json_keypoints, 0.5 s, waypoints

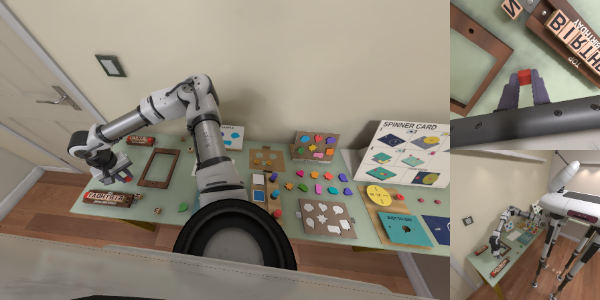R 460 443 39, 1 0 -100, -78 62 -1, 20. Base. Head 7 54. Camera 242 9 608, 58 7 -81, 12 -99 0
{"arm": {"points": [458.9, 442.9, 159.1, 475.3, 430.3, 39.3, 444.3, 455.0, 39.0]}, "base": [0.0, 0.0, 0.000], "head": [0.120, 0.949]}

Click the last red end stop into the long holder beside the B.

{"arm": {"points": [411.4, 420.1, 204.1, 421.4, 417.4, 84.1, 401.9, 421.9, 84.1]}}
